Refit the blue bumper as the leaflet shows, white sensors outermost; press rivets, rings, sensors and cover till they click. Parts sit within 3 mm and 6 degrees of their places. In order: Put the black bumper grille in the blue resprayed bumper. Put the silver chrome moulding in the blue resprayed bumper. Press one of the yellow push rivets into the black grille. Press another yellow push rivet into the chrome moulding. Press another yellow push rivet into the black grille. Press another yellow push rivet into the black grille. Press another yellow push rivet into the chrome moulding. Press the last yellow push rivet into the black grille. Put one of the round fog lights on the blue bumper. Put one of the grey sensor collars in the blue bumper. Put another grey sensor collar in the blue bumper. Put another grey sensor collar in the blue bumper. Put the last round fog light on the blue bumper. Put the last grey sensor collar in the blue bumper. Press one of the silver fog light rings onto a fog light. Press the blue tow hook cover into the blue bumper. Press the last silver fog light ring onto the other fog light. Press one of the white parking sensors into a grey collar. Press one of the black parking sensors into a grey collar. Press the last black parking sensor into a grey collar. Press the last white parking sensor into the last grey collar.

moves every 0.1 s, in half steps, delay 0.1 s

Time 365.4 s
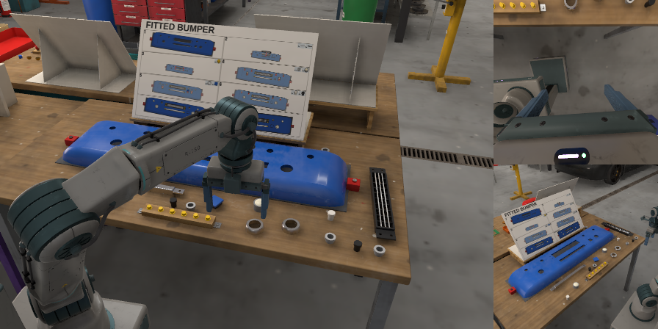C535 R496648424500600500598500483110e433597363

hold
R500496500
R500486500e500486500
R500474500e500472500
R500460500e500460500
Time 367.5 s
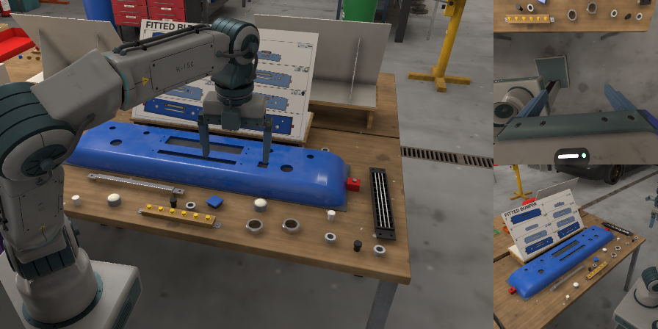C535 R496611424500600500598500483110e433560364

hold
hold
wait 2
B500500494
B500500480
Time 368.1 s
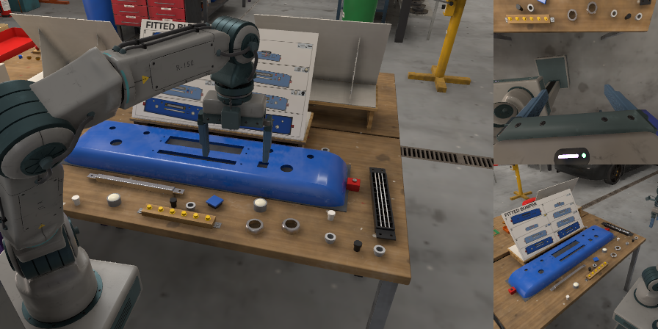C535 R496611424500600500598500483110e433560363

R501498498 B500500461
B500500444
B500500435
R499500497 B500500431
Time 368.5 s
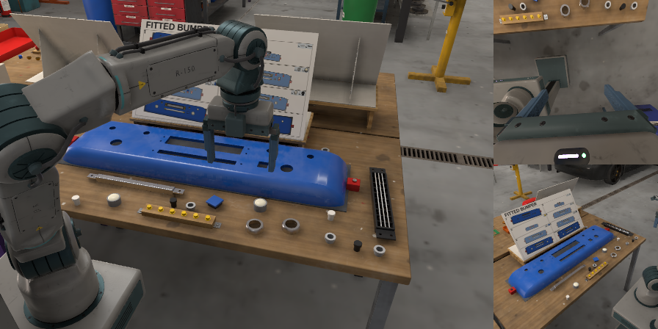C535 R499610414500600500596500473110e431560360

B500500433
B500500440
B500500453
R501500503 B500500470
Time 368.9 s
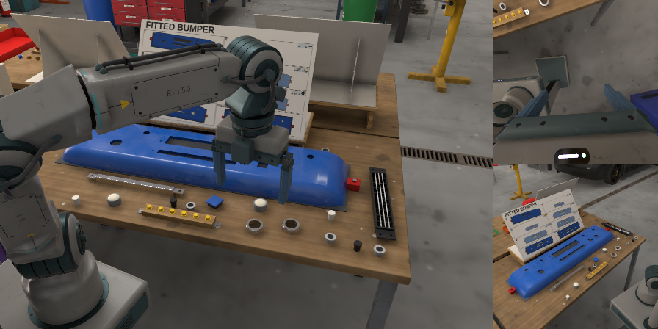C535 R503610394500600500590500455110e426560354

B501500488
R501500503 B507500499
B517500503
B529500502
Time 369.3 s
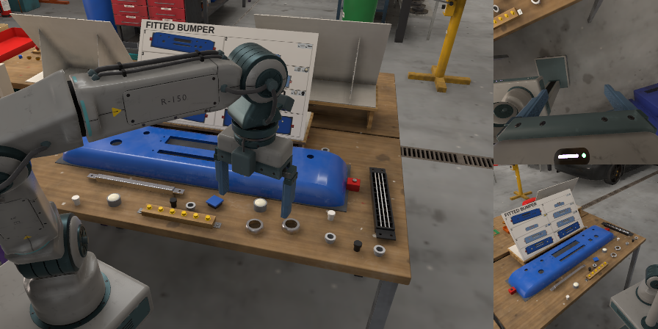C535 R504610389500600500587500450110e425560354

R502500505 B540500501
B549500500
B557500500
B563500499
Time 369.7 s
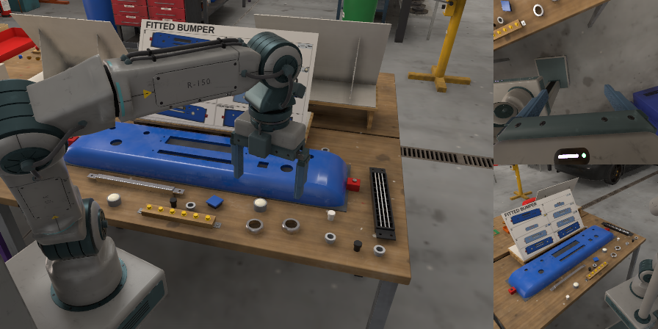C535 R512610403500600500587500451110e432560367

B567500499
B569500499
B568500500
B566500500
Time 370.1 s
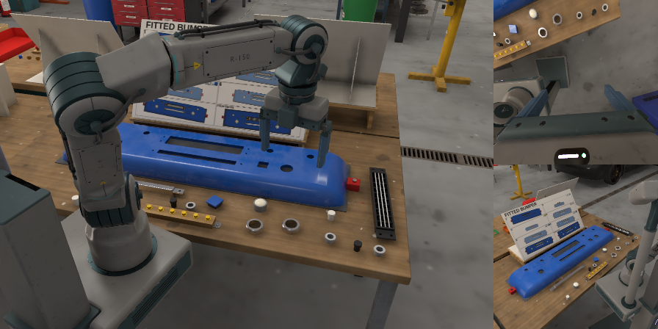C535 R525610427500600500587500451110e446560391

B562500500
B555500500
B547500500
B537500500
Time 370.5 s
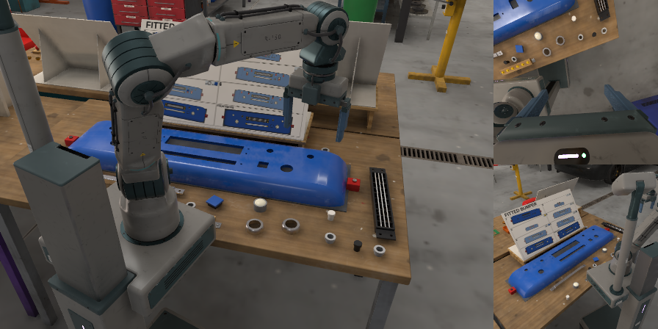C535 R537610447500600500587500451110e459560414

B527500500
B515500500
hold
hold
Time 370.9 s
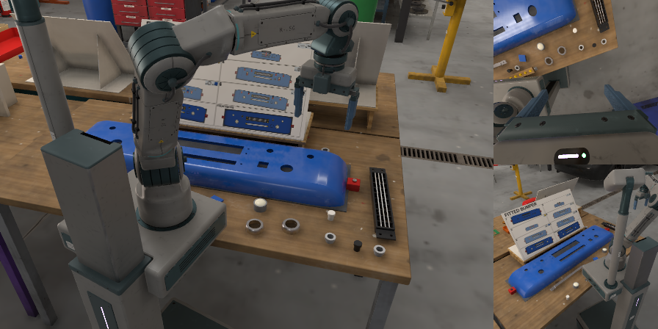C535 R544611461500600500587500451110e465560425

hold
hold
hold
hold
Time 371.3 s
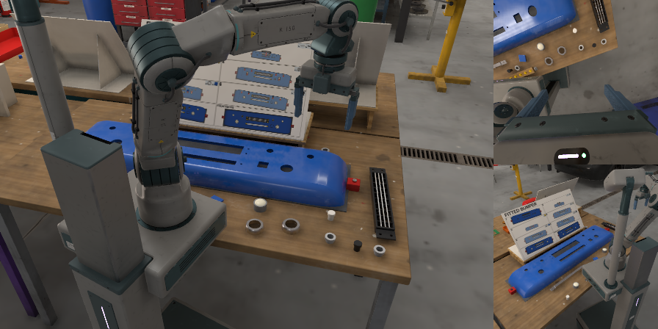C535 R544610460500600500587500451110e465560424

R506506506500500500465
R516514516500498500500
R530528533500496500500
R543542545500494500500
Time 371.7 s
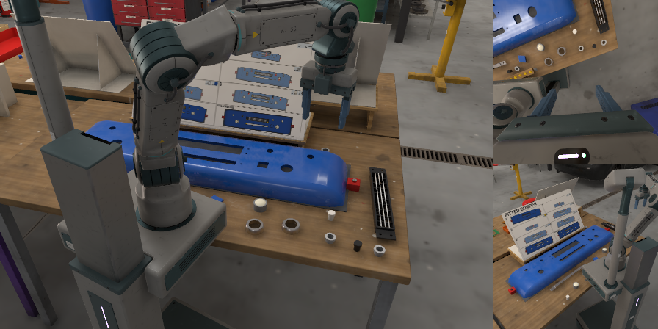C535 R546612461500600500587500451075e466560425

R555554557500492500500
R563560563500490500500
R564562566501490498500
R564562566499492497500
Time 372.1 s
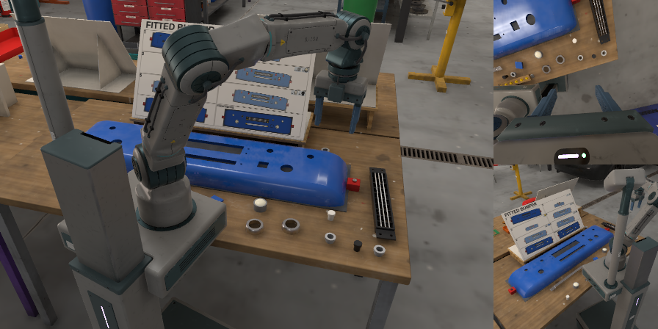C535 R556622472499600500590501456075e481563429

R564560566499492497500
R565562569501490498500
R566562567501490498500
R566562567501492498500
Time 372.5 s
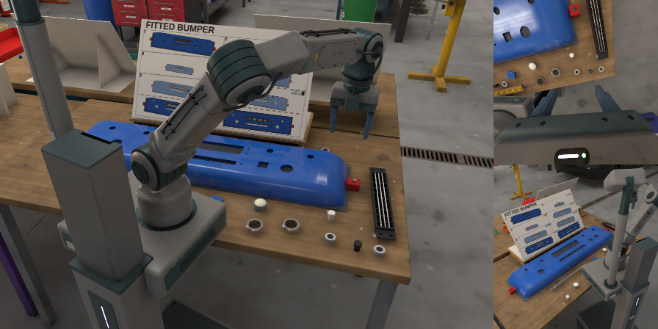C535 R570635486500600500592500462075e500571434

R566562567501492498500
R566564567499492497500
R566562567499490497500
R565562569500490500500
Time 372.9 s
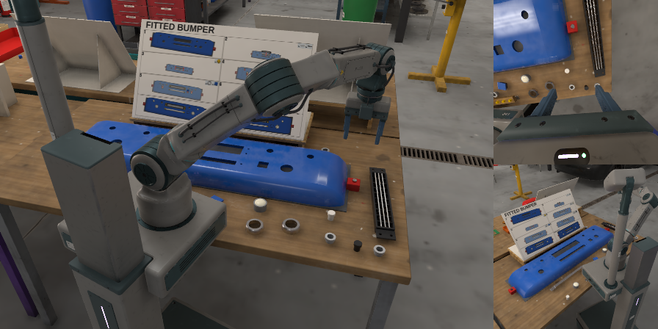C535 R583649500500600500595500468075e517583444

R566562567500492500500
R567564565501492498500
R564562566501490498500
R562558565501492498500
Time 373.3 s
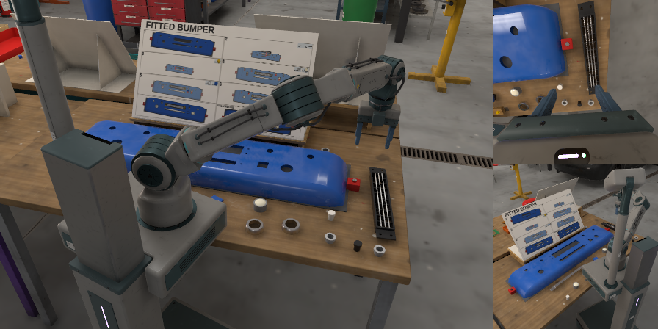C535 R597662514499600500597501474075e530598459

R559554558499492497500
R552548550499494497500
R540538539501494498500
R529530530501496498500
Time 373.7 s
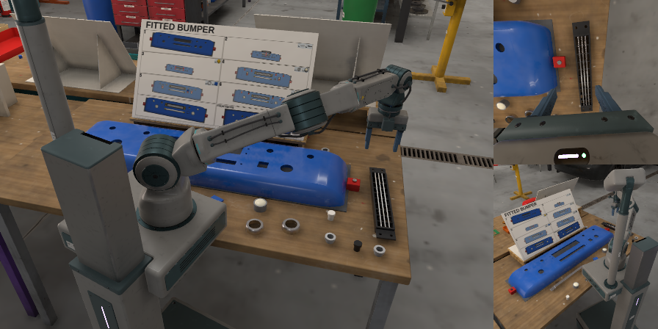C535 R608672525500600499598500479075e536614478

R517522514
R507518504
hold
R501504498
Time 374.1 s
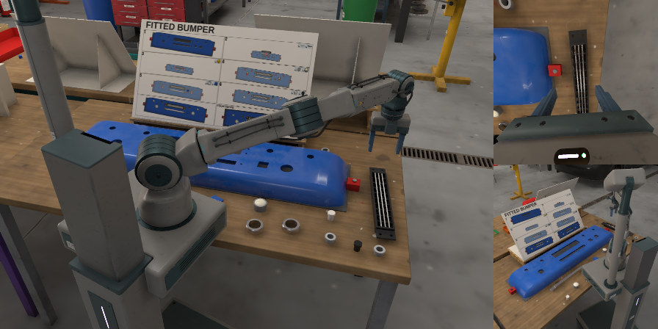C535 R613679531500600500598500481075e537622487

hold
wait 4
R500510496
R501526489
R503550479
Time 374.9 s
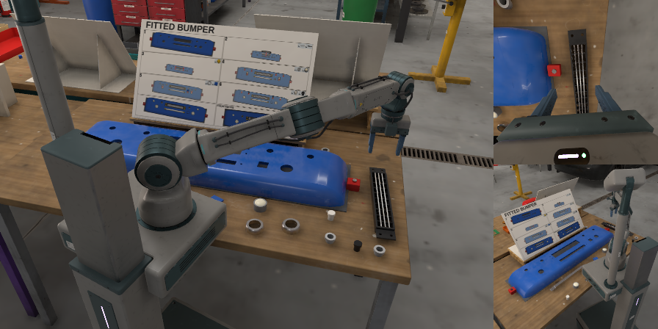C535 R613680530500600500598500481075e537622486

R504572468
R505590459502500501500
R506598457
R506592462
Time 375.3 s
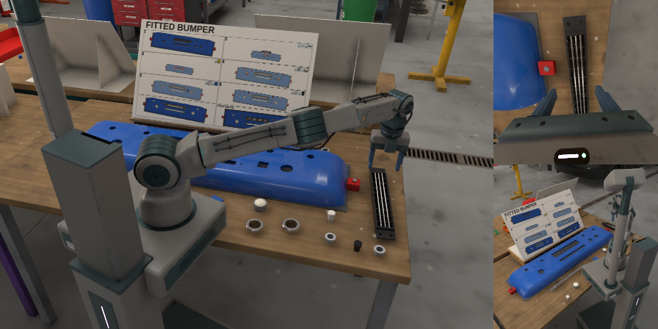C535 R614694524500600500598500481075e539626479

R505582466
R502568476
R501554487
R500536496
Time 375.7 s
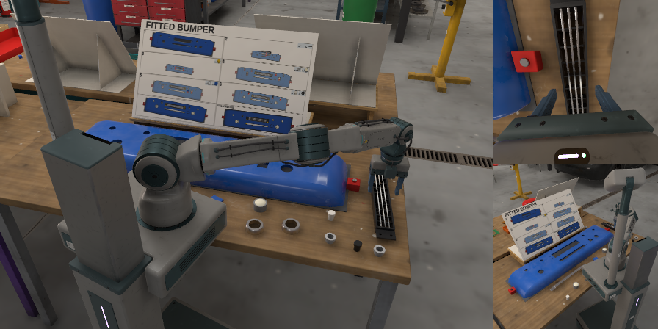C535 R615711517500600501598500481075e541634473

R501520498500500500500
R500510500
hold
hold
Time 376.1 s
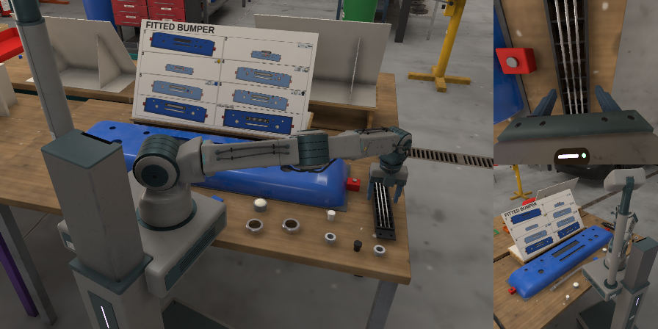C535 R615717516500600501598501481075e541638473

hold
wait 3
R500500500500500500460
R500500500500500500460
R500500500500500500460
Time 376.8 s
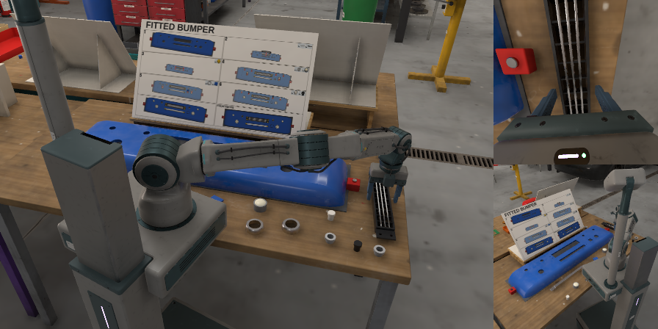C535 R615717516500600501598500481067e541638474

R500500500500500500490
R500500500500500500490
R500500500500500500490
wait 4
R500488500
R497474501500498500500
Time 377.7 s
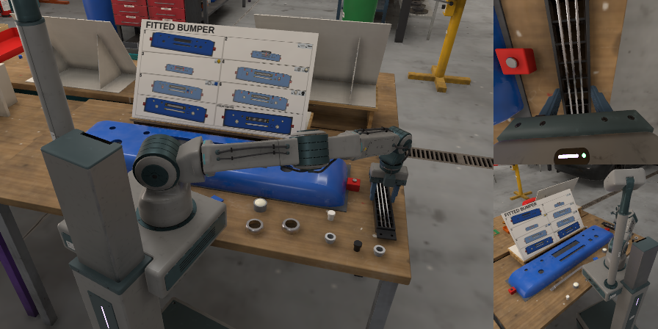C535 R615717516499600501598501481056e541638474

R489448503500490500500e497456489
R477428508500484500500
R458418513500480500500
R436422519499476502500
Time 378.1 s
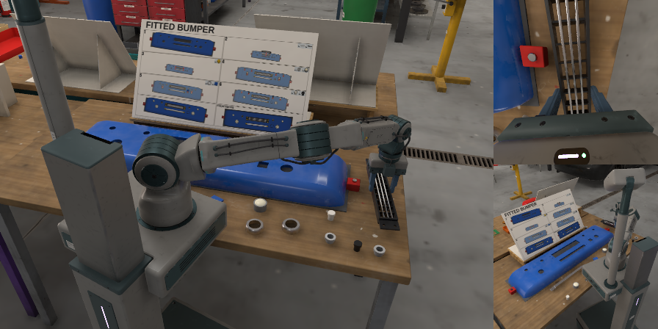C535 R612705518500600500599500489056e540630471

R421430526499474502500
R412440530501474503500
R403452533502476501500
R399460533501476503500
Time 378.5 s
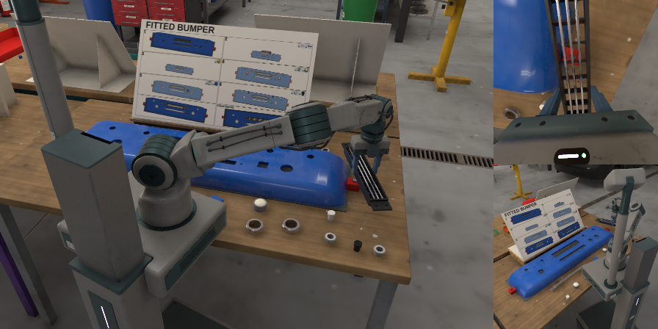C535 R595692523500600500600500508056e537614463

R398466534499474502500
R397470536499474502500
R397476536501474503500
R395478535501476503500
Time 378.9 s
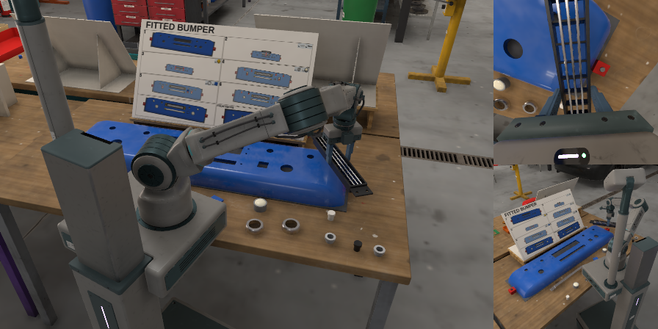C535 R574685531500600500596500526056e532603459

R395482535502476501500e478460506
R394484537500474500500
R394484537499474502500
R397488536499474502500
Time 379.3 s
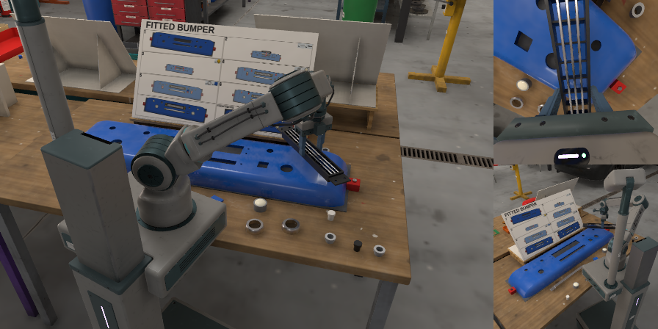C535 R552681538500600500590500544056e528594460

R397490536502474501500
R395492535502476501500
R395492535499476502500
R395494535499474502500
